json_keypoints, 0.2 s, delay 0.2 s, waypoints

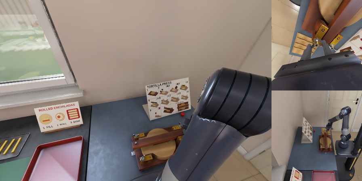R 288 -272 959, 15 -15 -98, 70 71 0, 39. Base. Camera 24 131 1566, 76 -19 -61, -25 -97 0
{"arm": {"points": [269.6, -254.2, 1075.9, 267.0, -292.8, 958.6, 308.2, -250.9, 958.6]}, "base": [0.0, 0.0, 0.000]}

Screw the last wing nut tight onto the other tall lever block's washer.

{"arm": {"points": [270.7, -253.7, 1074.9, 271.7, -288.6, 957.5, 305.6, -254.1, 957.6]}, "base": [0.1, 0.1, 0.001]}
